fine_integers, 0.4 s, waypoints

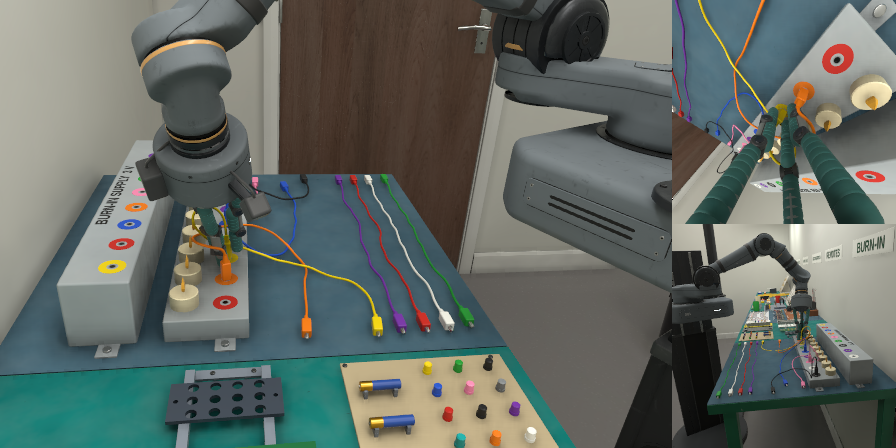R 383 423 55, 34 -26 -90, -73 54 -43, 19. Base. Camera -219 686 415, 72 -54 -44, -57 -82 6
38343,42275,5450,-13030,25861,-5864,1854,0,0,0

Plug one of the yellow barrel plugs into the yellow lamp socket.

37449,42877,7688,-13075,25879,-5881,2970,-27,22,0
